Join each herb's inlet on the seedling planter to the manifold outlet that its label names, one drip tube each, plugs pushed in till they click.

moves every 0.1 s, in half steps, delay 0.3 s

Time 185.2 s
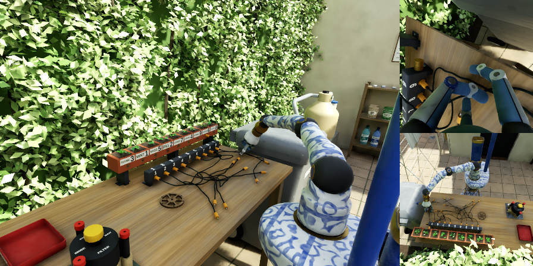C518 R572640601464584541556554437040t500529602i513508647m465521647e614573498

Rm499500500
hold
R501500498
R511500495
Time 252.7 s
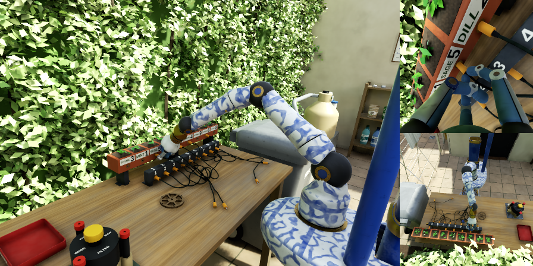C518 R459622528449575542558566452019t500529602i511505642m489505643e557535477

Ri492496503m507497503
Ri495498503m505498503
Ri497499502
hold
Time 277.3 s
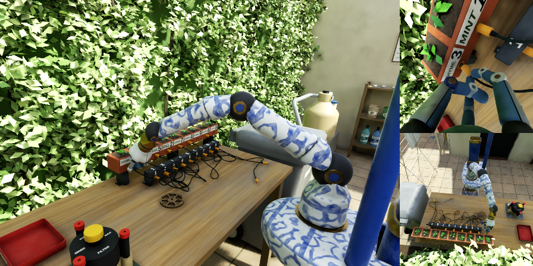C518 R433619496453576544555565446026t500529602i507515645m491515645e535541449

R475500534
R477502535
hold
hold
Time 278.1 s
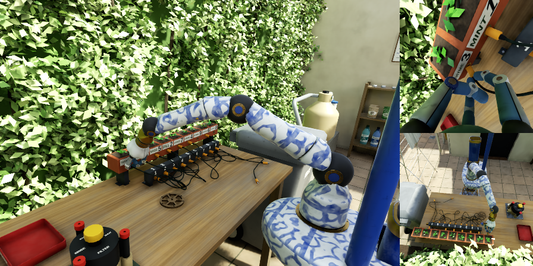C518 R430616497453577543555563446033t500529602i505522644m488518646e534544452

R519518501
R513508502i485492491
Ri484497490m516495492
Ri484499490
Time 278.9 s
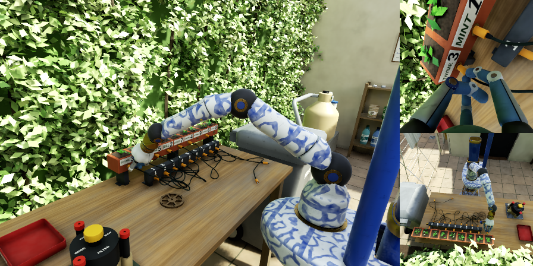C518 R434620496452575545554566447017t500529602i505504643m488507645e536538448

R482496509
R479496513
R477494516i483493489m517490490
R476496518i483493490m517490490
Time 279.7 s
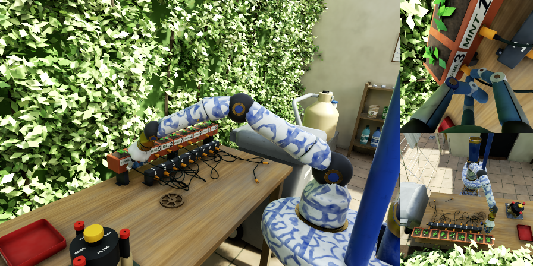C518 R431619497453576544555565447026t500529602i507515645m490515646e534543450

hold
hold
hold
R496508507
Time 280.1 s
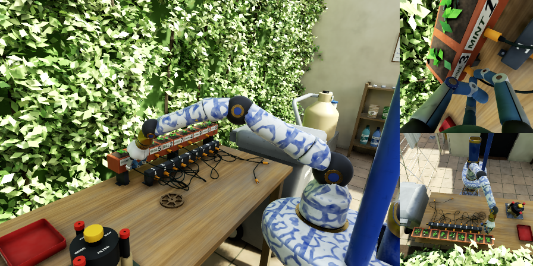C518 R430618498454577544555564446034t500529602i509520646m491522646e534545452

R507514497
R516514491
R519512489
R514506493i483496490m517492490
Ri486501492m519498490
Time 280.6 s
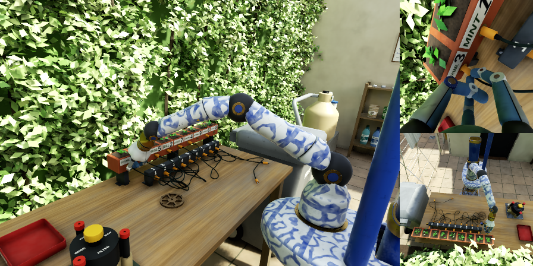C518 R432619497453576544554565447023t500529602i507511645m490512646e534542450

Ri487503493m520500490
hold
Ri505504501m498501500
Ri514507501m495501500
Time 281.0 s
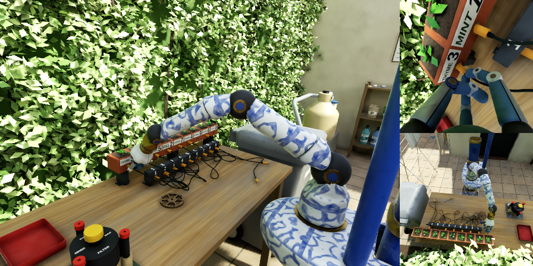C518 R434621496452575545554566447016t500529602i504505643m488505645e535539449

R504500498i512506499m493501500
Ri513506500m493502500
Ri502500502m499501501
Ri498498503m503501501
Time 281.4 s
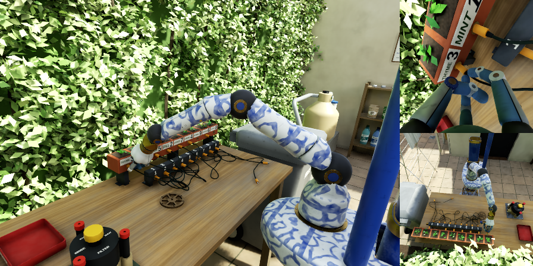C518 R434621496452575545554566447022t500529602i510509643m486506645e536539448

Ri496496503
hold
hold
hold
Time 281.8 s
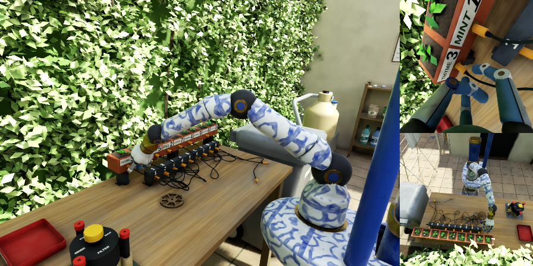C518 R434621496452575545554566447028t500529602i516511645m484508646e536539448

R518488483
R538476465
R552470455
R557474451e537440452
R558482450e535446451
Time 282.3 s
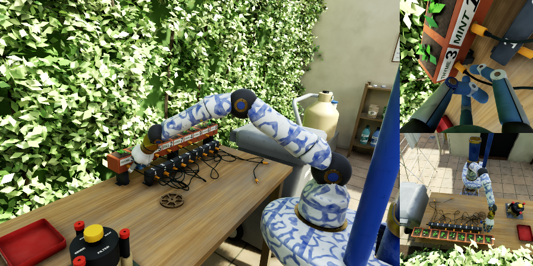C518 R436620494452575545554566447024t500529602i513508646m486508646e537537447

R555490455e531458458
R534498475e517476475
Re504494493
R500500500
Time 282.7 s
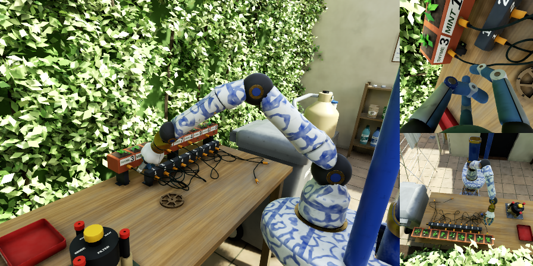C518 R448614484451575545553566447024t500529602i513508646m486508646e545524437

hold
hold
hold
B500497500
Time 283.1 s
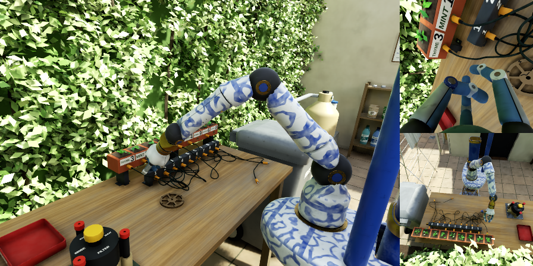C518 R452614481452575545553566447024t500529602i513508646m486508646e547521434

B500489500
B500478500
B500466500
B500457500
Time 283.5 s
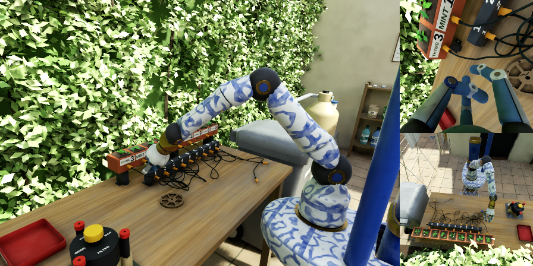C518 R452614481452575545554566447024t500529602i513508646m486508646e547521434

B500450500
R502500501 B500445500
B500443500
B500443500
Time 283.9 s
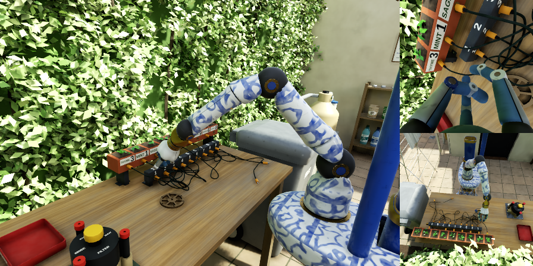C518 R463614494452575545554566447024t500529602i513508646m486508646e556521445

B500446500
B500452500
B500460500
B501469500
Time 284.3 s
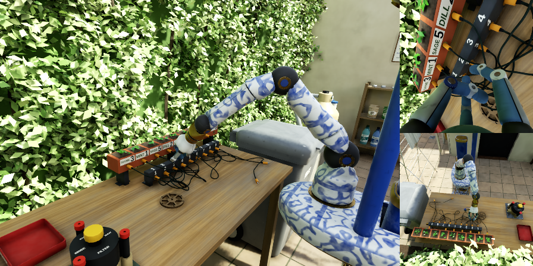C518 R479614514452575545554566447024t500529602i513508646m486508646e571521465

B501480500
B500491500
hold
hold
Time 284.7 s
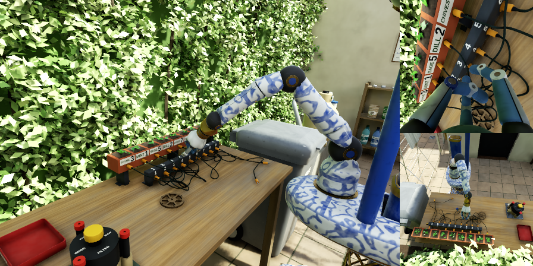C518 R489614527452575545553566447024t500529602i513508646m486508646e583521479

hold
hold
hold
R535504502500494500500
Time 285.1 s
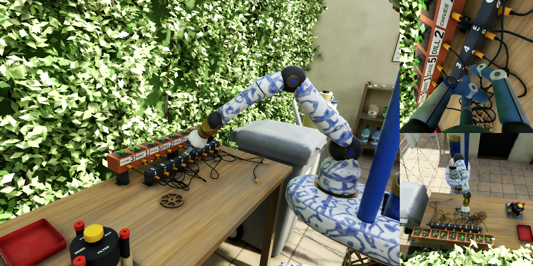C518 R489614528452575545554566447024t500529602i513508646m486508646e584521481

R573510503500486500500
R593512505500464500500
R599516506499444497500
R599516506498432496500
R592514506499426497500
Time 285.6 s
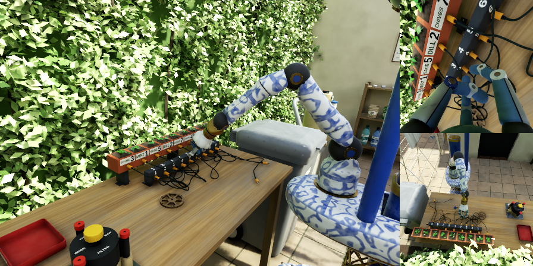C518 R497615528449575543556566450024t500529602i513508646m486508646e588517479

R587512507498422499500
R582512507498418499500
R579512507499418497500
R577512511499418497500
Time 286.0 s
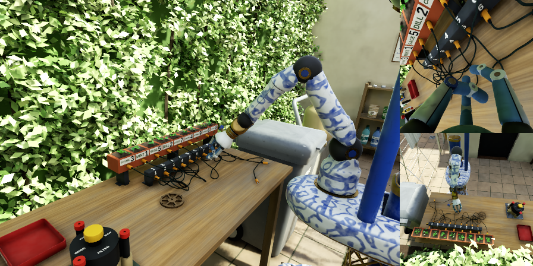C518 R518618529436576514574565483024t500529602i513508646m486508646e596511479

R576510512499416497500
R576510512501416498500
R575512510500418500500
R575514510500420500500
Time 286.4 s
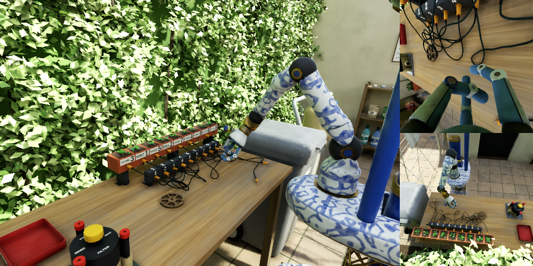C518 R536621529441577476571564529024t500529602i513508646m486508646e596514493

R578516509502422501500e482536538
R580518506502424501500
R578524502502434501500
R569532501502448501500
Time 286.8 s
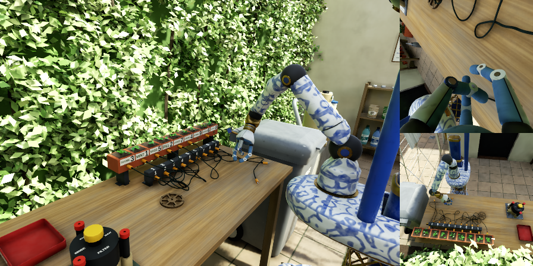C518 R554623530467578447542563566024t500529602i513508646m486508646e594521505

R548540496500468500500
R524544492501484498500
R511528495
R501508498
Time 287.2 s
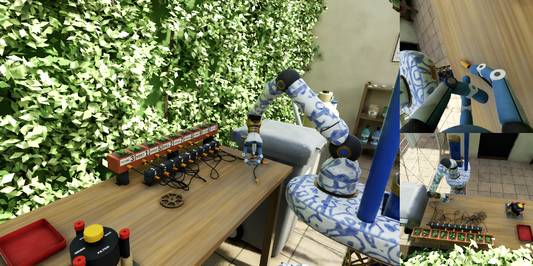C518 R573629530495578438506562578024t500529602i513508646m486508646e591526510

hold
hold
R499500502
hold
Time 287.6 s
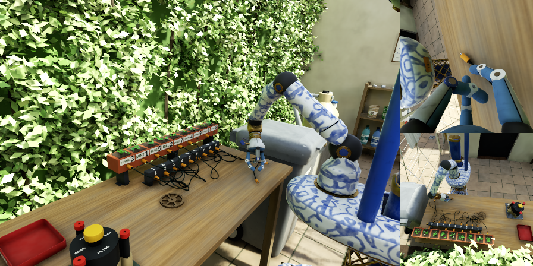C518 R576634529500579438501562579024t500529602i513508646m486508646e590528511

hold
hold
R498512484504498501500
R494526469509496501500
R492530468509496501500
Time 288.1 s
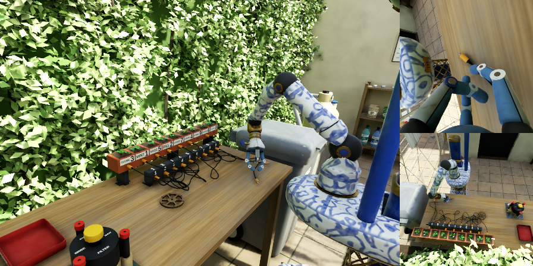C518 R576635529500579438501562579024t500529602i513508646m486508646e590528511

R495532475507498500500
R498528482
R501522488
R501512496
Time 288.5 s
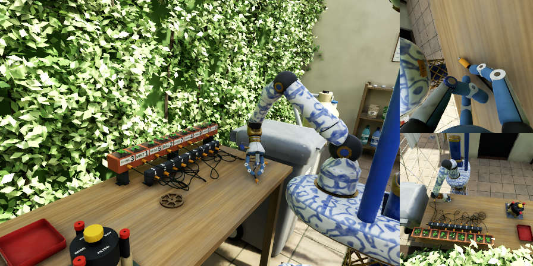C518 R575639525500582442499558582024t500529602i513508646m486508646e589528508

Rm501501501
Ri501502502m501502502
Ri502504503m501504503
Ri502505504m500505503
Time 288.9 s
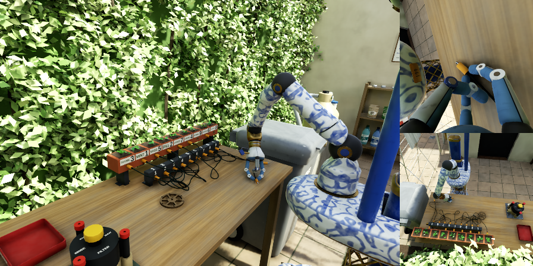C518 R575644522501583444499556583023t500529602i513506646m486507646e587529508

Ri503506504m499507503
Ri483492490m517493489
Ri478489484m522490485
Ri480490486m519490487
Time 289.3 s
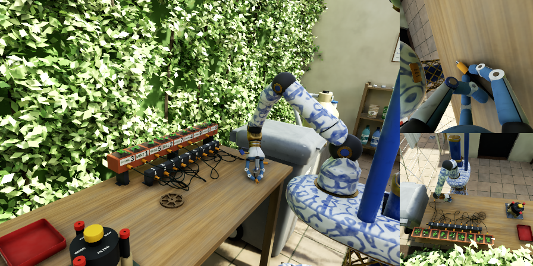C518 R575644522501583444499556583022t500529602i513506647m488506647e587529508

Ri483496490m516496491
Ri484500492
hold
hold
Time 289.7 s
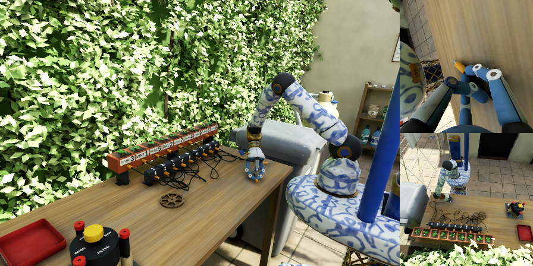C518 R575644522501583444499556583014t500529602i509500643m492500643e587529508

hold
R500500500
hold
hold
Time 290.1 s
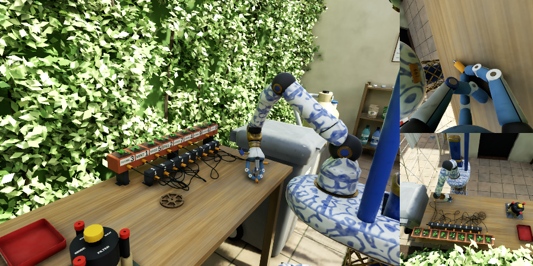C518 R575644522501583444499556583014t500529602i509500643m492500644e587529508

R497464505500506500500
R488430514500514500500
R472426534500532500500e523472487
R454438558498552499500e516488501
R444456569500566500500e512496511
R443472570500574500500
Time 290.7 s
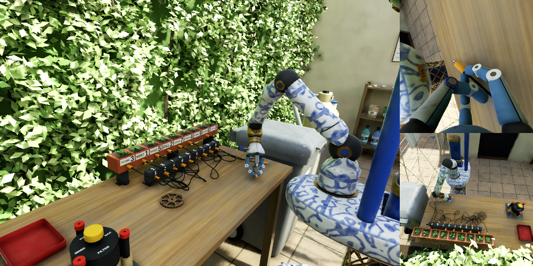C518 R574637523498583444503556583014t500529602i509500643m492500644e590525506

R444480569500578500500
R444486569500580500500
R444488566502582501500
R445488564502582501500
